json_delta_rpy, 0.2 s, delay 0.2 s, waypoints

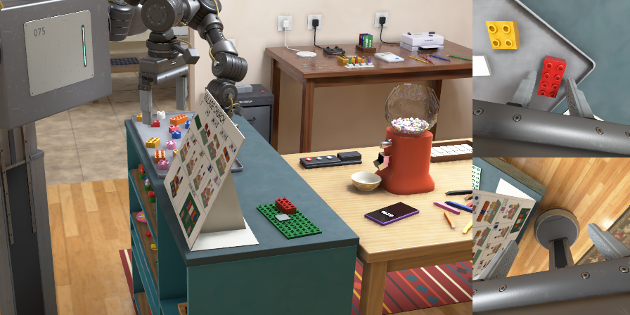R 456 -38 363, 0 0 -100, 0 -100 0, 110. L 258 517 34, 0 0 -100, 93 -36 0, 46. Base. Camera 1295 -1184 803, -47 81 -36, 86 51 2

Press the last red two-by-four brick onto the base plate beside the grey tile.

{"right": {"position": {"x": -0.1, "y": 0.0, "z": 0.0}}, "left": {"position": {"x": 0.1, "y": 0.2, "z": -10.2}, "rotation": {"roll": 0.0, "pitch": -0.1, "yaw": 0.0}}, "base": {"forward": 0.1, "left": 0.0, "turn_left": 0.0}}
